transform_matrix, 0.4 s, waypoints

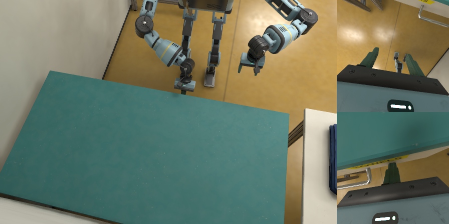R 634 -32 732, 54 -3 -84, -4 -100 1, 0. L 500 289 901, 2 -1 -100, -3 -100 1, 75. Base. Camera 1339 86 2106, -41 -12 -91, -19 98 -4
right matrix: 0.839 -0.038 0.543 0.634 -0.025 -0.999 -0.031 -0.032 0.544 0.012 -0.839 0.732; gripper: 0.000
left matrix: 1.000 -0.025 0.019 0.500 -0.025 -1.000 -0.006 0.289 0.019 0.006 -1.000 0.901; gripper: 0.075
base: 0.000 0.000 0.000

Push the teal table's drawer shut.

right matrix: 0.839 -0.038 0.544 0.635 -0.025 -0.999 -0.031 -0.032 0.544 0.012 -0.839 0.731
left matrix: 1.000 -0.025 0.017 0.501 -0.025 -1.000 -0.006 0.289 0.017 0.006 -1.000 0.900
